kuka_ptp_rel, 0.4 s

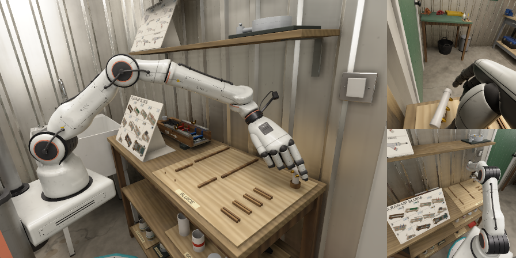R joints 47 45 69 -67 61 111, 508 -680 98, 30 -34 -89, -74 -67 0, 81, tips 21 -4 177, 21 136 178, 9 62 105, -14 57 94, -30 55 84. Torso joints 478. Base. Camera -213 -814 483, 75 57 -33, 58 -81 -7

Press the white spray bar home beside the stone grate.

PTP_REL {A1 0.10, A2 3.42, A3 -3.52, A4 0.05, A5 -0.02, A6 -0.14}
GRIP(80.6)
